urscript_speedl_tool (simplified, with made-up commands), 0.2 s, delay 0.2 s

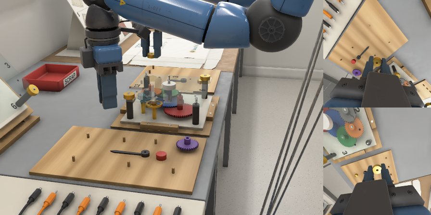R -33 328 1128, -1 100 0, -93 -1 36, 24. L -116 329 787, 0 100 0, -35 0 94, 23. Base. Camera 440, -1 40 91, 100 1 0

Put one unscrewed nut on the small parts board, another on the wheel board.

right: speedl(in_tool([-0.062, 0.041, 0.016, 0.00, 0.00, 1.92]), a=5)
right: rq_move(255)
left: speedl(in_tool([0.077, -0.039, 0.176, -0.01, 0.02, 0.80]), a=5)
left: rq_move(255)
set_base([0.000, 0.000, 0.00])
